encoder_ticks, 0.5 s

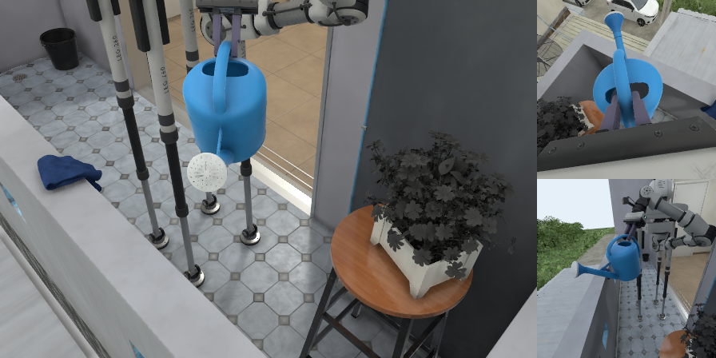R joints -25 105 44 117 -95 -97 -50, 582 -274 1303, 43 -48 -77, -74 -67 0, 20. Torso joints 676. Camera 1211 -782 1727, -52 51 -68, 70 71 0
1760,3243,2544,3382,970,944,1476,20,676

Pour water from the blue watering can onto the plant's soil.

1649,3316,2487,3355,920,850,1355,0,675
